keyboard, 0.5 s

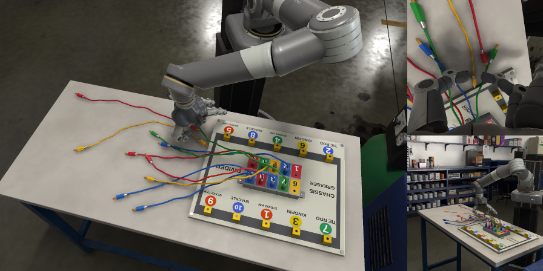R -38 879 621, 10 99 9, 72 -14 68, 22, tips 0 -24 158, 30 124 157, 0 22 160, -30 124 157. Base. Camera 919, 0 83 56, 100 0 0

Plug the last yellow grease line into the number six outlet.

> d9 f31 s6 q5
